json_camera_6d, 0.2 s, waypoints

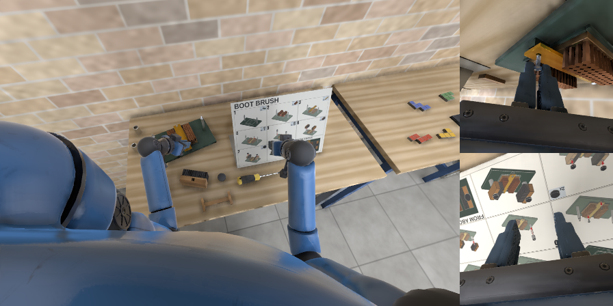R 192 -35 743, -4 -16 99, -100 4 -3, 48. L -201 -41 847, 35 -10 93, -84 -48 26, 9. Base. Head 17 59. Camera 769, 0 -51 -86
{"right": {"position": [0.192, -0.035, 0.743], "rotation": [0.039, 0.986, 0.161, -0.999, 0.044, -0.031], "gripper": 0.048}, "left": {"position": [-0.201, -0.041, 0.847], "rotation": [-0.419, 0.872, 0.252, -0.837, -0.479, 0.264], "gripper": 0.009}, "base": [0.000, 0.000, 0.000], "head": [0.292, 1.036]}

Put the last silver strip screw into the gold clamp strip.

{"right": {"position": [0.192, -0.035, 0.743], "rotation": [0.039, 0.986, 0.161, -0.999, 0.044, -0.031], "gripper": 0.048}, "left": {"position": [-0.201, -0.039, 0.850], "rotation": [-0.419, 0.872, 0.251, -0.837, -0.478, 0.264], "gripper": 0.000}, "base": [0.000, 0.000, 0.000], "head": [0.292, 1.036]}
